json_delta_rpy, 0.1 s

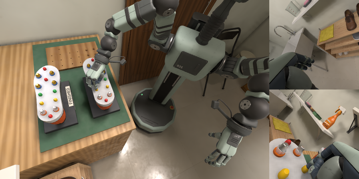R 482 -374 194, 32 7 -95, 94 -12 31, 0, tips 18 37 68, 14 40 105, 5 37 63, -9 34 56. L 543 138 250, 0 0 -100, -100 0 0, 81, tips 13 10 103, 18 -89 104, 3 -89 105, -11 -90 102. Base. Camera 750 -158 737, -53 -8 -84, -38 91 15

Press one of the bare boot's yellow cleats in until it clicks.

{"right": {"position": {"x": 0.2, "y": 0.3, "z": -1.3}}, "left": {"position": {"x": 0.3, "y": 0.2, "z": -0.2}}}
